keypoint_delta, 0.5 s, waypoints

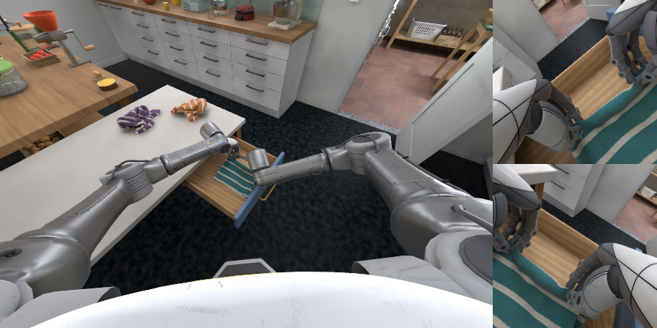R 36 691 480, -21 98 -2, 46 12 88, 0, tips 18 47 131, 25 62 134, 6 64 135, -11 60 131. L -76 690 558, -6 99 -13, -66 -14 -74, 0, tips 18 -48 131, 25 -64 135, 6 -63 135, -11 -60 131. Base. Camera 1413, 0 80 60, 100 0 0

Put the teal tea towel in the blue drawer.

R519523527494498492494500492t500512495i499493497m499496498r500500500 L519522526495499493494500493t500488495i498510496m500504498r500500500 B500500500
